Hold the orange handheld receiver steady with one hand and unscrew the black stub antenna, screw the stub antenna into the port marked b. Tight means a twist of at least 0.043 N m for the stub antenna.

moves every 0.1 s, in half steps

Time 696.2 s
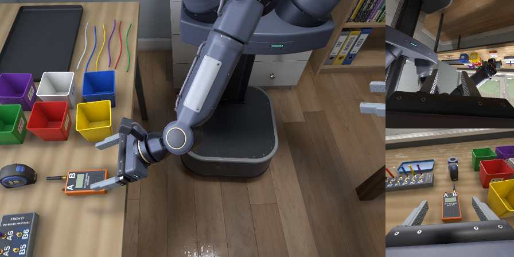C557 R448656329413549495494500600095e530573380 L587607343433555551444507418049e643557388

hold
hold
hold
hold
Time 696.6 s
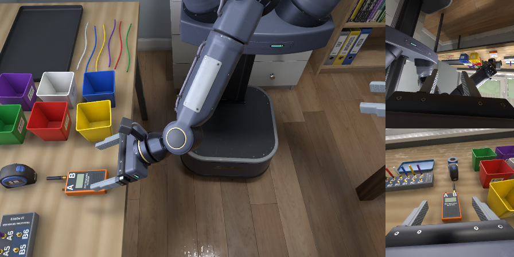C557 R448656329413549495494500600095e530573380 L587607343433555551444507418049e643557388

done
